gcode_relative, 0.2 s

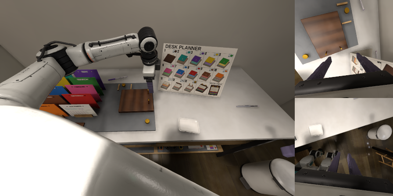R 350 -320 1031, 0 0 -100, 0 -100 0, 30. L 542 181 943, 25 0 -97, 93 30 24, 104. Base. Head 24 52. Camera 139 31 1342, 57 25 -78, 41 -91 0

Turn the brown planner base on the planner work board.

T2 G91 G1 X-22.5 Y4.2 Z-28.1 A-0.3 B9.5 C6.6 S104.0
